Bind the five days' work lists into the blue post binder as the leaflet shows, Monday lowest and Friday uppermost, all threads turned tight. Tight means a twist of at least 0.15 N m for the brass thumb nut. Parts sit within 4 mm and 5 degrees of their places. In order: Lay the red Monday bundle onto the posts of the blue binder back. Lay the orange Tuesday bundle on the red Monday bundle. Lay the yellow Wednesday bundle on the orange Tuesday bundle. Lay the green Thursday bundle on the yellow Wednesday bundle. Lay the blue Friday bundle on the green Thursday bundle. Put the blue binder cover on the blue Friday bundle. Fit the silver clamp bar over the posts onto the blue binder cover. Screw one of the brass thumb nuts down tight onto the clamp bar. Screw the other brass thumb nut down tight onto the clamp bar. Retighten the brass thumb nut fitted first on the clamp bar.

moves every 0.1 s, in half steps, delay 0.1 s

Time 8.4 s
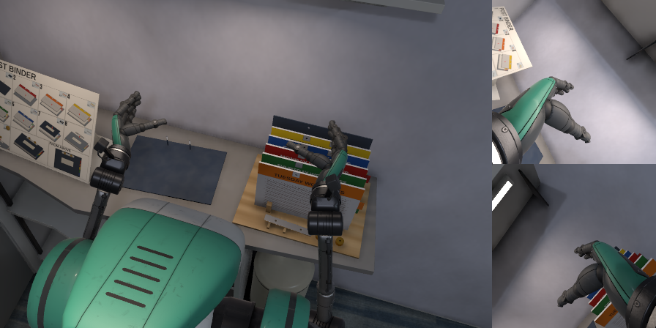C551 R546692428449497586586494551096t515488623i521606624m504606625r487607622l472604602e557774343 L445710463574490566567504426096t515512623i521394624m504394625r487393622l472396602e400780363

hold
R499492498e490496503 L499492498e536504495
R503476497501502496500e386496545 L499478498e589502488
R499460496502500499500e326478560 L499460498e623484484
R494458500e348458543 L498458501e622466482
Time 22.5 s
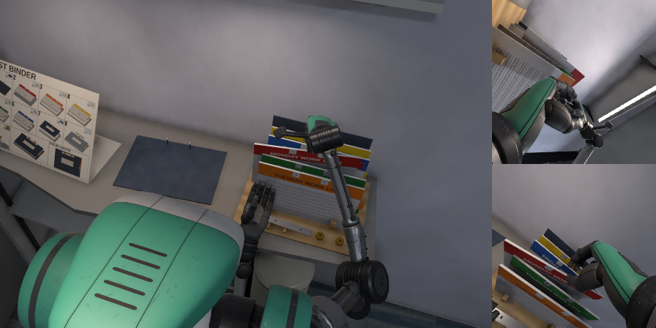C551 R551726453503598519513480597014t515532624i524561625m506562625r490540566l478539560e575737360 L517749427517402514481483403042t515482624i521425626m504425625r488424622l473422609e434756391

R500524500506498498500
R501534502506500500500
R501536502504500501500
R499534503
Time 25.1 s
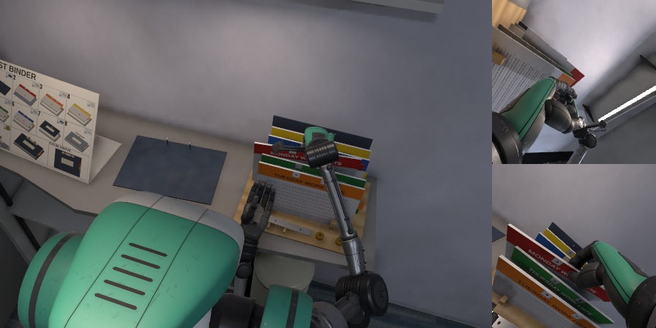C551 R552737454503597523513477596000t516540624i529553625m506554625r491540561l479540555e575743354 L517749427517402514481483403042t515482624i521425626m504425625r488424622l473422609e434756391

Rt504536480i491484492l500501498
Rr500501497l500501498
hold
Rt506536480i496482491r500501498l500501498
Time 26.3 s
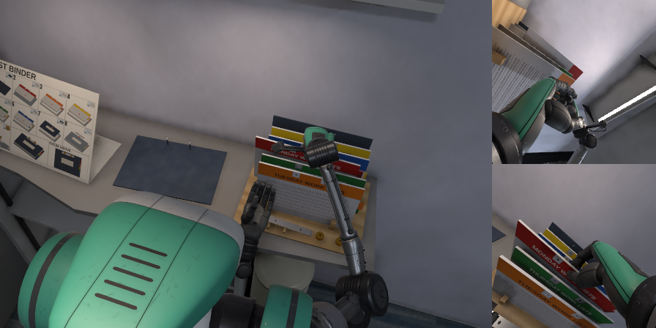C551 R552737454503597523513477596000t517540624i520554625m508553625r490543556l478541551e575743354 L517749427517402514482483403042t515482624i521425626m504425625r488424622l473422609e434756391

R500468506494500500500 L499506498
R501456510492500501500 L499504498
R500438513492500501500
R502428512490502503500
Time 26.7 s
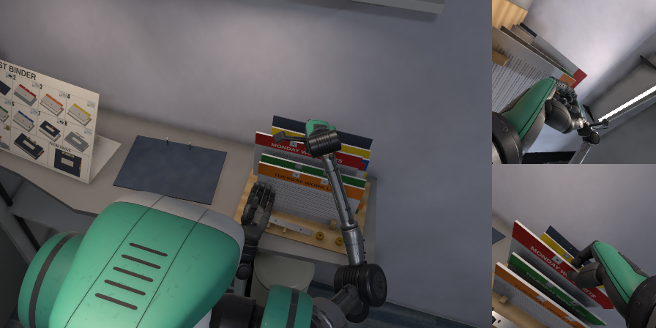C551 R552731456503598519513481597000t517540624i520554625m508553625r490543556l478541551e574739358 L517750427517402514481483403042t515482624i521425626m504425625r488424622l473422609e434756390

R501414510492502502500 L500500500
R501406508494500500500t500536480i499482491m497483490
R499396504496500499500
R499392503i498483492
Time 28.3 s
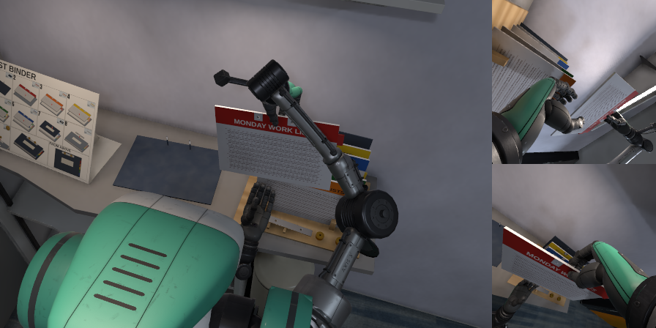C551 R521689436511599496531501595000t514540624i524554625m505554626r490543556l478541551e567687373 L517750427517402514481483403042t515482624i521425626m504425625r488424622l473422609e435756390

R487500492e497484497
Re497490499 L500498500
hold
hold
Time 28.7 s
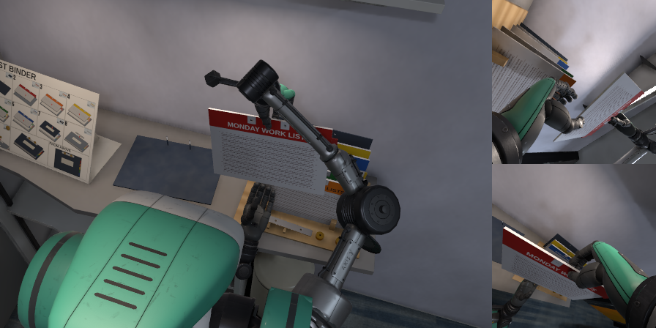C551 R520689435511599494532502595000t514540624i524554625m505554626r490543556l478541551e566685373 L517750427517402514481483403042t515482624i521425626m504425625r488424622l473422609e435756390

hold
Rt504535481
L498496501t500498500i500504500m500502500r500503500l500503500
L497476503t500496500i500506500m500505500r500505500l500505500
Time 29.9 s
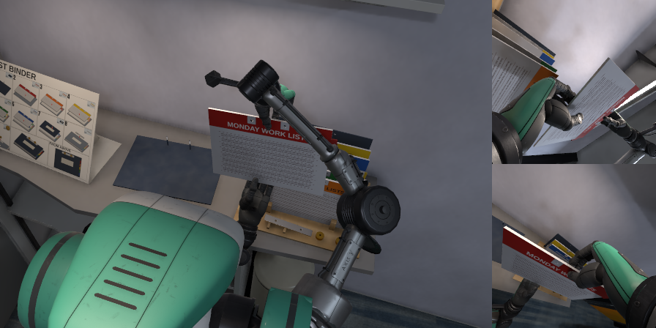C551 R519689434511599494532503595000t514540624i524553625m505554626r490543556l478541551e567685372 L516735430518402513483484403020t515473624i521440625m504437625r488437622l473435609e429752396

Lt500496500i500505500m500505500r500505500l500505500
Lt500496500i500505500m500505500r500505500l500505500
Lt500496500i500505500m500505500r500505500l500505500
Lt500496500i500505500m500505500r500505500l500505500
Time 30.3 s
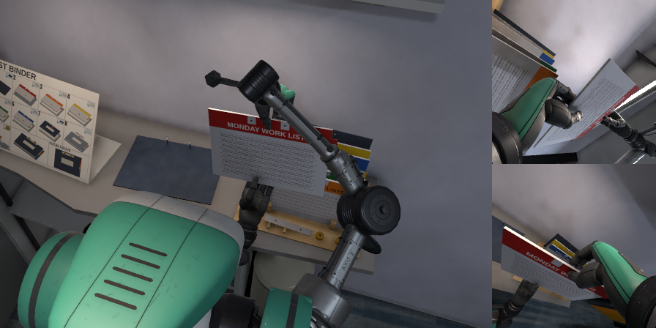C551 R520689434511599494532503595000t514540624i524553625m505554626r490543556l478541551e567685372 L516735430517402513483484403008t515468624i521446626m504444625r488444622l472442609e429752396

Lt500496500i500504500m500505500r500505500l500505500
Ri495484492m500481488 Lt500495500i500502500m500504500
Lt500493498i500505498m500501499r500505500l500505500
Lt502480492i499514494m500504497r500504500l500505500
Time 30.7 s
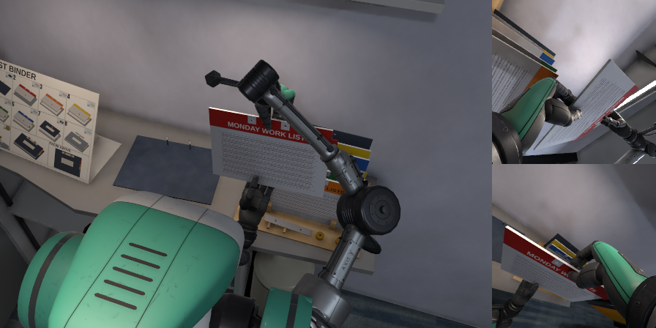C551 R519689434511599494532503595000t514540624i517554624m505554625r490543556l478541551e566685372 L516735430517402513483484403002t516465625i521447626m504449625r488450622l472448609e429752396

Rt505535481i502481491m500482489 Lt504468484i498521490m500507496
Lt504465482i497524488m501508496
Lt503466482i497526487m501509495r500502499
Rt502536481i495484493 Lm501510495r501507496
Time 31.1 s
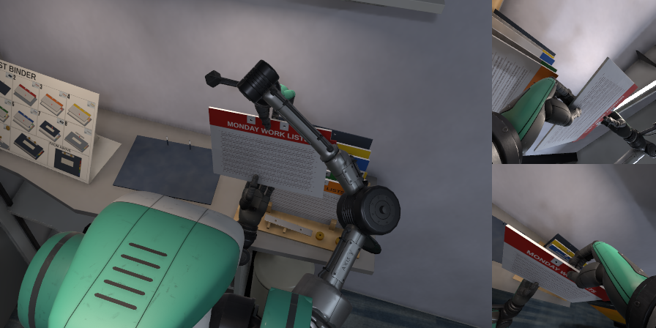C551 R520689434511599494532503595000t515540624i526553625m506554625r490543556l478541551e567685372 L516735430517402513483484403000t516462623i521447626m504449624r487451623l472451609e429752396

Lr502508496
Li498525488
R500500500t501519492i498492496m500490495
Rt500499500i501499499m500499500 Lr501504498
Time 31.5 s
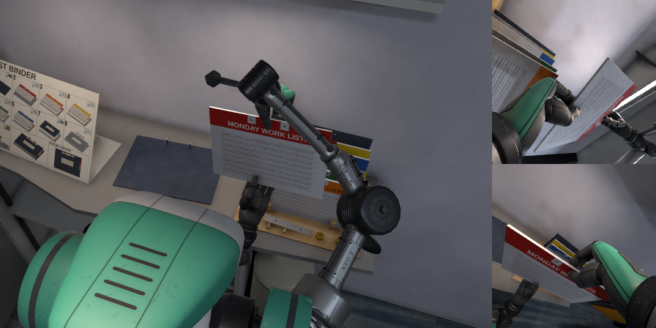C551 R520689434511599494532503595000t515540624i524554625m506554625r490543556l478541551e566685372 L516735430517402513483484403000t516463624i521448626m505450624r488453622l472451609e429752396

Rt500499500i501500500m500501500
Rt500499500i501501500m499502500
Rt500499499i501502499m500502499
Rt500498499i501502499m500502499
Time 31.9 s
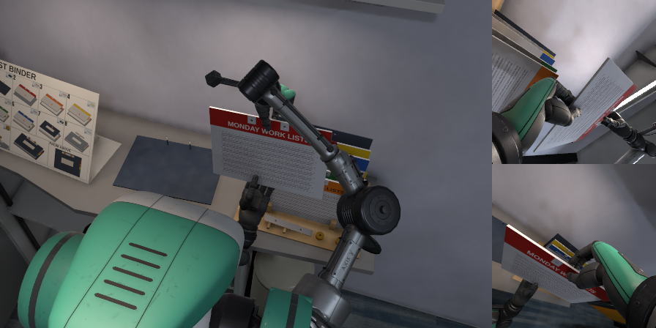C551 R520689435511599494532503595004t515537624i526556625m506556626r490543556l478541551e567685372 L516735430517402513483484403000t516463624i521448626m505450624r488453622l472451609e429752396

Rt500493500i501508500m500507500r500499504l500499501
Ri499507501l501497503
Ri498505501r500498507l501498505
Rt500499500
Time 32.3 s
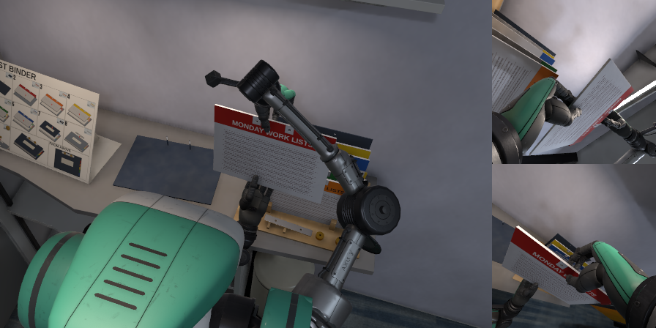C551 R520689435511599494532503595017t515531624i525563625m506563625r490541560l479539554e567685373 L516735430518402513483484403000t516463624i521448626m505451624r488454621l472451609e429752396

Ri498500500r499501503l500500503
R499498498r500500502
R499496498r500500502l500500502 L500500500
R498492501e499488496 L498504501
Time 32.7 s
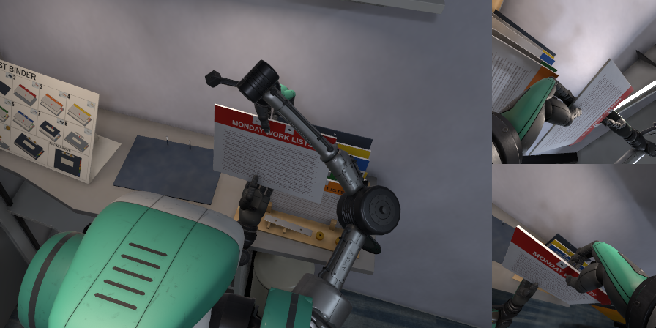C551 R520689434511599494532503595018t515530624i524563625m506563626r490541564l478539558e566685372 L516735430518402513483484403000t516463624i521448626m505451624r488454621l472451609e429752396

R498486501r500499501l500500502e498480494 L490510501498500501500
R499480503r500499501e496474493 L475518506496500501500
R498478501e496476493 L450520516490500503500
R498480501e496478493 L424524526484500503500e427496507
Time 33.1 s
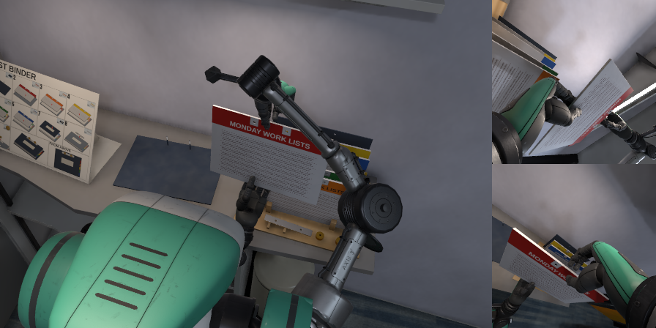C551 R520686435511599493532503595018t515530624i524563625m506563626r490540566l478539560e566680371 L511739431519403516483481403000t516463624i521448626m505451624r488454621l472451609e424753396

R496486501e498484494 L402520536480500504500e404486508
L389518540480500504500e392478503
R497502505 L384516544478500505500e386474497
R497508509501498502500e499498498 L382514544478500505500e388466490
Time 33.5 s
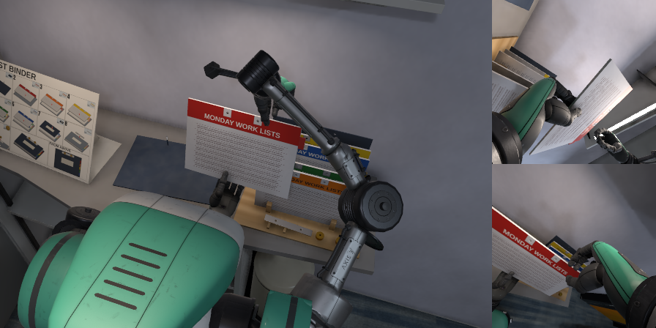C551 R519685436511599494532503595018t515530624i524563625m506563626r490540566l478539560e565678371 L490743440522407530484466407000t516463624i521448626m505451624r488454621l472451609e403749396

R489520525503496501500e499494498 L382514544478500505500e391458482
R482536543505492503500e498496501 L382514544478498505500e396452477
R474552563508488504500e491512511 L384516544477498505500t502465482i497526487m500508496r500502499
R467568580508486504500e480526523 L386518545475500506500
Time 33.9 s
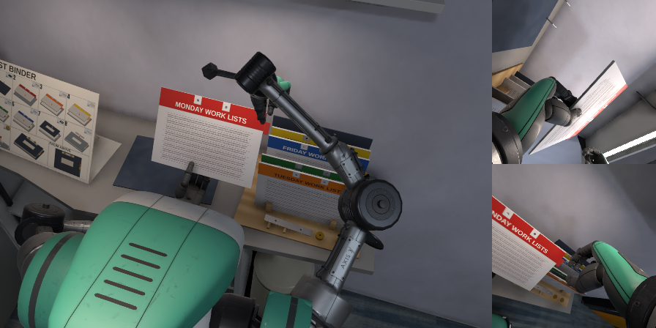C551 R516691443509599496527501596017t515531624i524563625m506563626r490540566l478539560e564678371 L467747449526415545487451414000t516463624i521448626m504451624r488454621l472451609e381740392

R463576588508484506500 L396522542473500507500
R464580589510484505500 L411530537466500507500
R466586584510484505500 L430540531461500508500t503464481i497524488
R468592577511482507500 L447548525453500511500
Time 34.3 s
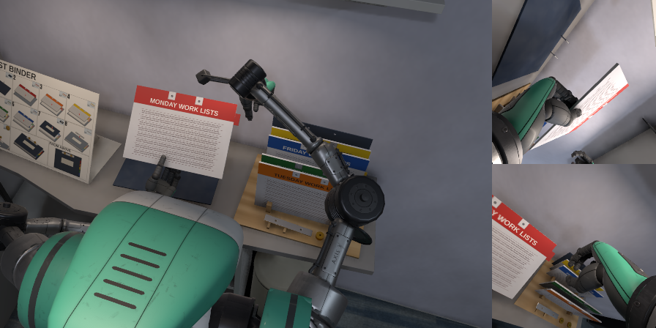C551 R509705459507600501518497598017t515531624i524563625m506563626r490540566l478539560e560684376 L450753457530426561489434425000t516464624i522449626m503451624r487453621l472451609e370732386

R473596565511482507500 L461554521448500515500
R478594555511484507500 L467558521444500516500
R484578541510486505500 L471554520447500513500
R490556528508490504500 L475548519453500511500
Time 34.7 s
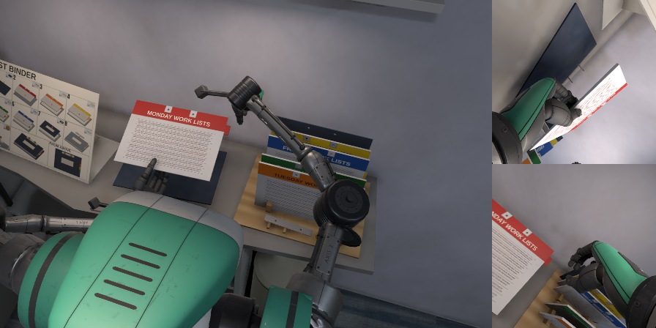C551 R503725473501600508506492600017t515531624i524563625m506563626r490540566l478539560e556697381 L441767462536460584498409458000t516464624i521449626m503451624r487453621l472451609e361723380

R495532516 L479538513463500510500
R496516506503498501500 L486526509473500507500
R498504501 L491514505484500503500
hold
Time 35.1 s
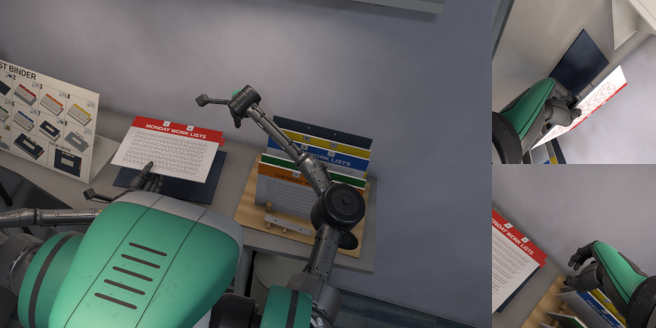C551 R502729475500599510503490599017t515531624i524563625m506563626r490540566l478539560e556699381 L438774465537480591503403478000t516464624i521449626m503451624r487453621l472451609e360720379

hold
hold
L500498500
hold
L500496500
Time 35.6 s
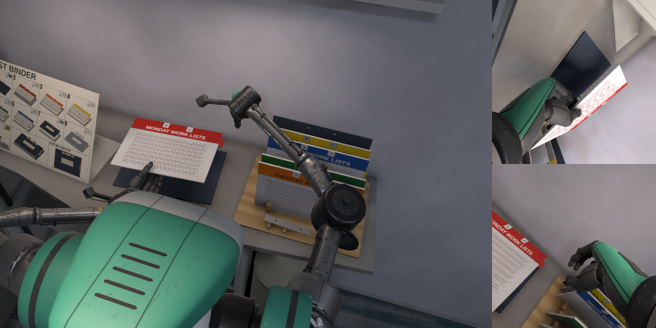C551 R502729475500599510503490599017t515531624i524563625m506563626r490540566l478539560e556699381 L438774465537481591503402479000t516464624i521449626m503451624r487453621l472451609e360720379

hold
Lt502464481i497525487
hold
hold
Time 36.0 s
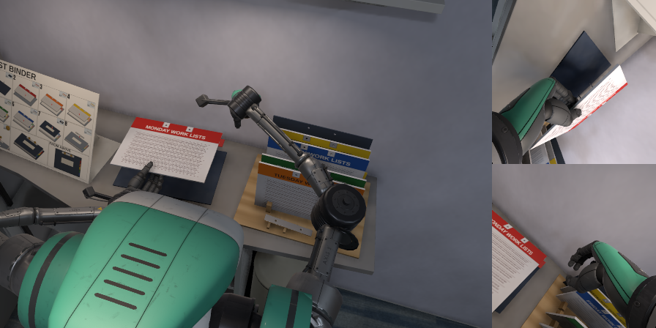C551 R502729475500599510503490599017t515531624i524563625m506563626r490540566l478539560e556699381 L438774465537481591503402478000t515464624i521449626m503451624r487453621l472451609e360719379

L500504500500500500500
L503510501498498501500
L503518501497498503500
L503522503495498504500
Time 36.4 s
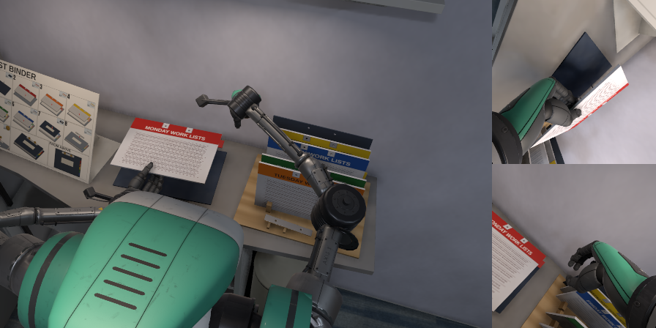C551 R502729475500599510503490599017t515531624i524563625m506563626r490540566l478539560e556699381 L438776465537482591504402480000t515464624i522449626m503451624r487453621l472451609e360720380

L501526504495498504500
L501526504495496504500
L501522502495496504500
L501514502
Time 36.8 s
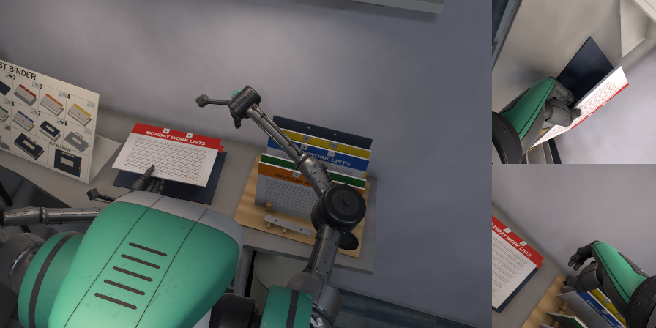C551 R502729475500599510503490599017t515531624i524563625m506563626r490540566l478539560e556699381 L438782466535488593508402484000t515464624i522449626m503451624r487453621l472451609e362722382

L500506500
hold
hold
hold
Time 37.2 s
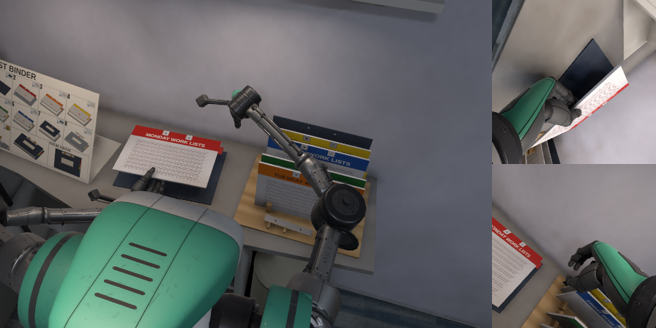C551 R502729475500599510503490599017t515531624i524563625m506563626r490540566l478539560e556699381 L438783466535489593508401485000t515464624i522449626m503451624r487453621l472451609e363723383

L502506499501502497500e501496504
L501512497501504496500
L499512498
L499508498497500499500
L503504501
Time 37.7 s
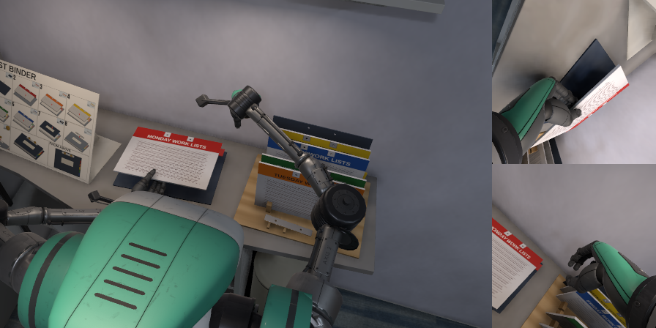C551 R502729475500599510503490599017t515531624i524563625m506563626r490540566l478539560e556699381 L438785466537489592506401485000t515464624i522449626m503451624r487453621l472451609e363722383

L506502500496500499500
L503500501
L498498501496500501500
L492496502
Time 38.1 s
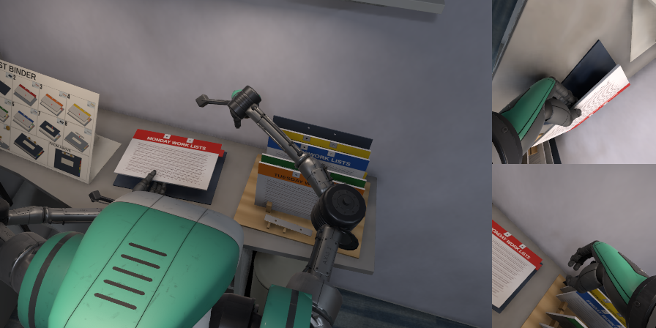C551 R502729475500599510503490599017t515531624i524563625m506563626r490540566l478539560e556699381 L439786466536491593506401488000t515464624i522449626m503451624r487453622l472451609e363722384

L494496500498500501500
L497496499497500499500
L503498497497500499500
L504498499498500501500
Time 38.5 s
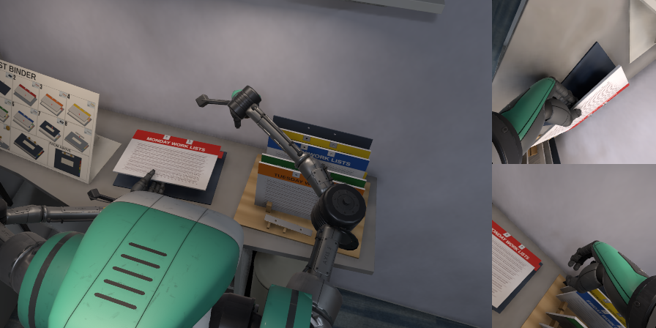C551 R502729475500599510503490599017t515531624i524563625m506563626r490540566l478539560e556699381 L438786466536494593507401491000t515464624i522449626m503451624r487453622l472451609e363721383

hold
hold
hold
R515500487502502499500 L501502502490500501500
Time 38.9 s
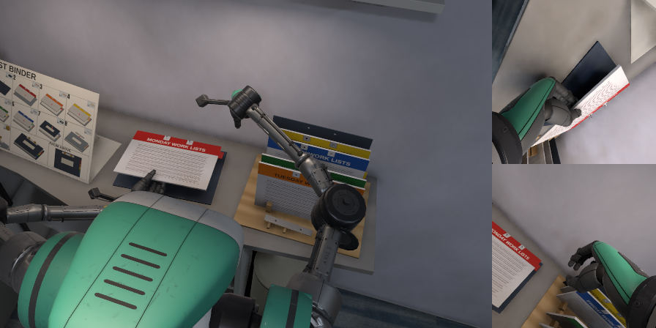C551 R502729475500599510503490599017t515531624i524563625m506563626r490540566l478539560e556699381 L438786466537495593507401492000t515464624i522449626m503451624r487453622l472451609e363721384

R536502474506504498500 L502506506478500505500
R569504453510510499500 L501506504472500505500
R593508436514512498500 L502506499472500505500
R610510423516514497500 L501506497474500504500
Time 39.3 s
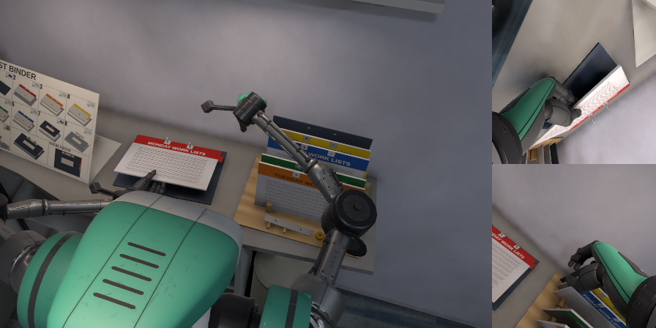C551 R508729471501599514506486599017t515531624i524563625m506563626r490540566l478539560e564701377 L438788467537508593510401504000t515464624i522449626m503451624r487453622l472451609e364719385

R612510418516516497500e603514408 L501506497477500505500
R612510418516516497500e592510401 L501506497478500505500
R613510420516516497500e583510391 L501504497484500503500
R612512422516516497500e571516387 L499502498490500501500
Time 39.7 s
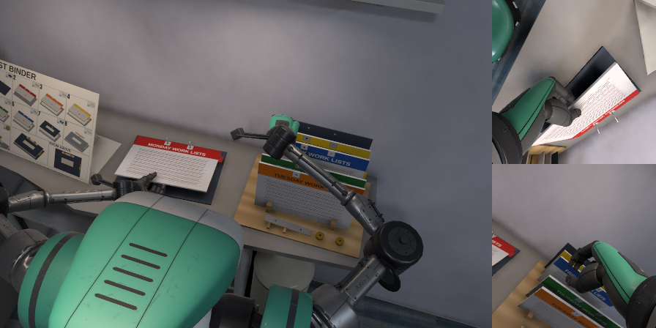C551 R533732454506596527517472595017t515531624i524563625m506563626r490540566l478539560e589705354 L438790466536526590514403522000t515463624i522450626m503450624r487451622l472451609e365717388

R605508427514514498500e558510387 Li497524487m502509494l501502499
R582508442510512499500e537506412
R555504461508508498500e522502438
R525502481504504499500 L500500500m499508496r502506498
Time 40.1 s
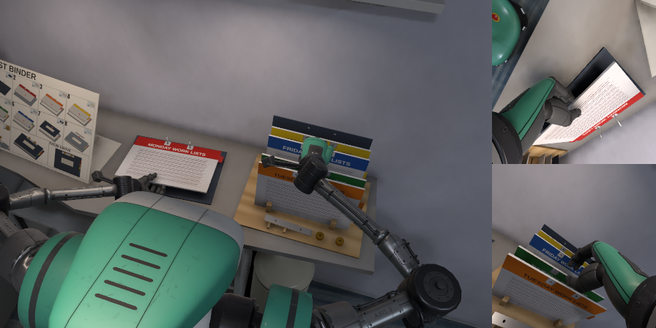C551 R552733441510593535525463589017t515531624i524563625m506563626r490540566l478539560e597706336 L438790466536528589514404525000t515463624i521450626m506450624r487451622l472451609e365716388

hold
hold
hold
Lm500509494r501506497l502502499
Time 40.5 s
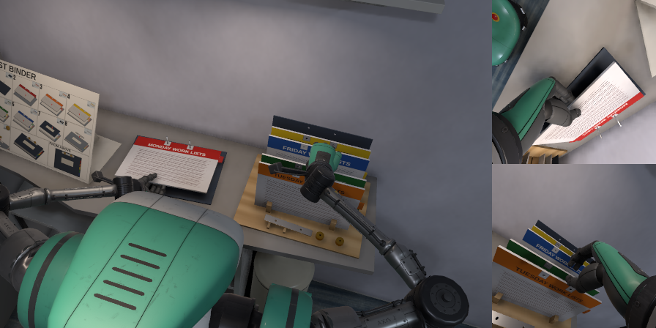C551 R554734440510593536526462589017t515531624i524563625m506563626r490540566l478539560e598706334 L438790466536528589514404525000t515463624i521449626m504450624r488451623l472451609e365716388

hold
Rt500502500m500499500 L500498500496500501500t501481493i499513495m501505498r500503498l501501500
Rt501509498i500496499m500495498r500500499l501500499 L500496500490500501500t501500500i500499500m502500501r501500500l499500500
Rt500502500i500499500m500498500r499500500l501500500 L500496500480498504500t500501500m502499500r500499500l500499500
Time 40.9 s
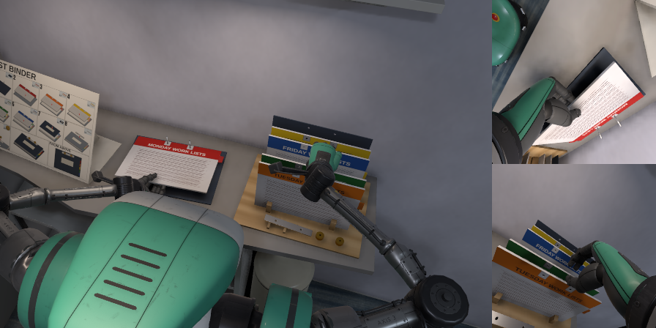C551 R554734440511593536526462589016t515532624i524563625m506562625r490540566l478539560e598706334 L438790466536530588515405526000t515464624i522449626m503449625r487451623l472450610e365716388

Rt501508497i499496499m500495498r500500498l500500499 L500496500471496507500t500501500i499499500m500498500r500498500l500498500
R500504500t499496501i500500501m500502501r500500501l500500501 L502496499465498509500t500500499i500494501m500497499r500497500l499498500
R500512500r500500501 L502496499463498510500t500501499i500495500m500497500r501497500l500498500
R500526500t499495502 L501498496464500512500t500502499i500494498m500493500r501492500l501490500
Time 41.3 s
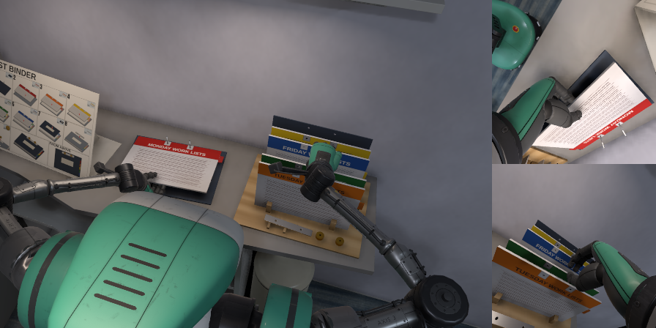C551 R554734440511593536526462589007t516537623i523560625m506559624r490540565l479539559e598706334 L438790466533545583518411541005t515468625i521448626m504448624r487449623l471448610e368714391

R499540498 L500498494466500513500i500493497m500494501r500491499l503491499
R497544499 L500500487470500512500i500489497m500495501l502489499
R497538499 L499500484478500509500t500498501i500489499l500495500
R500532500 L495500477485500507500t500497501i500493500l499499500
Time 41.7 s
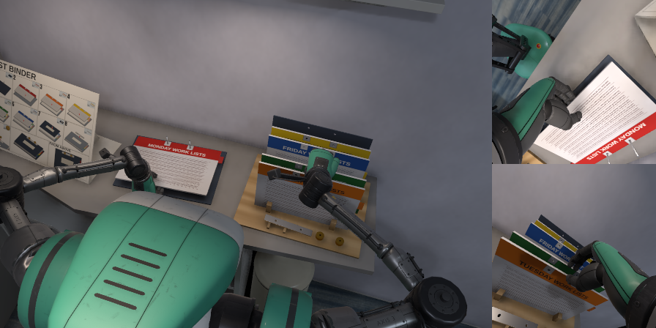C551 R554741440510593536526462589014t515532625i524561626m506562625r490540566l479539560e598709334 L438791463528567569525426562016t515470624i521437624m504440625r488439622l474436609e373713396

R499528498 L493498473i500502502r500501499
R499522498 L492490469500500500500i500506501
R500512500500502500500 L492476469511500494500i500506501
R500506500 L492462469520498491500
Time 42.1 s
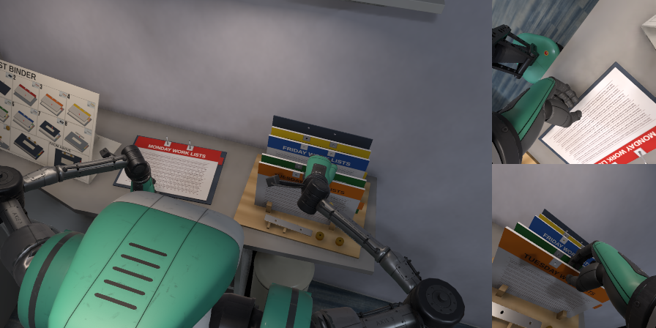C551 R554747440510593536526462589014t515532625i524561626m506562625r490540566l479539560e598711334 L436790458527570566526428565013t515467625i521438625m504440625r488439621l473437609e370712393

L493454466528498489500
L494454468528500489500i500501500
L494462475524500490500
L497476484517500493500
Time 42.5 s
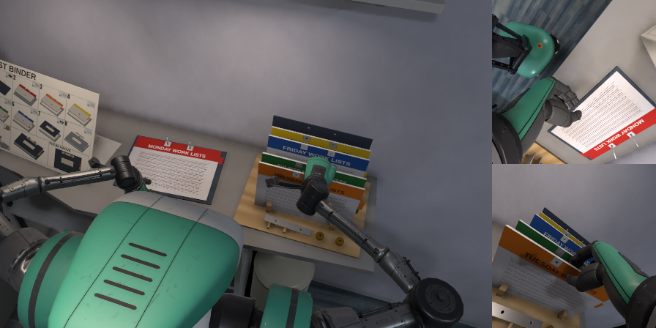C551 R554747440511593536527462589014t515532625i524561626m506562625r490540566l479539560e597711334 L435781452531555578520416551012t515467625i521440626m504440625r488439621l473437609e361710384

hold
hold
hold
hold
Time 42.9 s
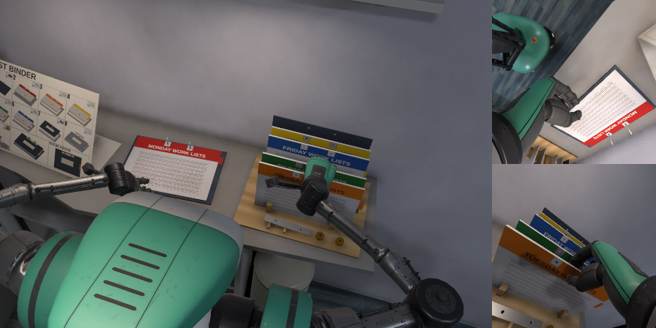C551 R554747440511593536527462589014t515532625i524561626m506562625r490540566l479539560e597711334 L435779451532550580518413546012t515467625i521440626m504440625r488439621l473437609e360710382

hold
L497500499
hold
hold
hold
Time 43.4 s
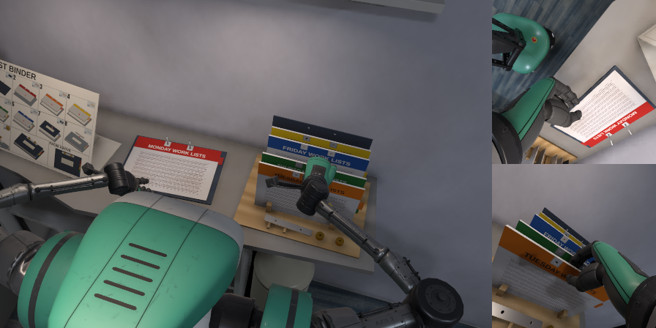C551 R554747440511593536527462589014t515532625i524561626m506562625r490540566l479539560e597711334 L435779451532550580518413546012t515467625i521440626m504440625r488439621l473437609e359710382

Rt500506500i500494500m500495500 Lt500505500i500495500m500495500r500495500l500495500
Lt500511500i500489500m500489500r500489500l500490500
Rt500506500i500493500m500494500 Lt501514500i500486500m500486500r500489500l500488500
Rt500506500i500493500m500494500 Lr500490500l500490500
Rt500500499i500498499m500494499
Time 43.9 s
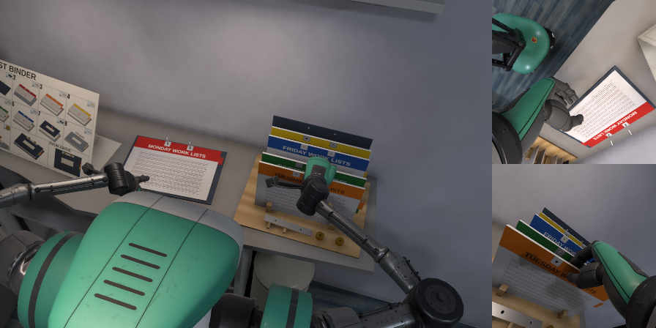C551 R554747440511593536527462589003t515537625i524555627m506556626r490540566l479539560e597711334 L435779451532550580518413546039t515480625i521426626m504426625r488427621l473424609e359710382

Rt501510497i499494498m500497498r500500499l500500499 Lt500502500
Rt503525489i497488494m499492494r500500497l500500498
Rt505538481i495483492m499486491l501500497
Rt506539479i495481491m499483490r500500497
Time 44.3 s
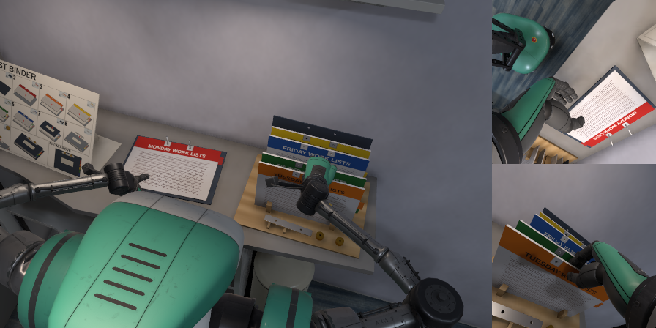C551 R554747440511593536527463589000t514539624i521554626m507555625r490540564l479539558e597711334 L435779451532550580518413547042t515482625i521425626m504425625r488424621l473422609e359710382

Rt506537479i498479490r500500497l501501497 L500500500
Ri501479490r500500497 L506498498504500499500
Rt506536480r500500497l500500498 L517496494511500496500
R500496500500500500500r500500497l500500498 L536490486523500495500
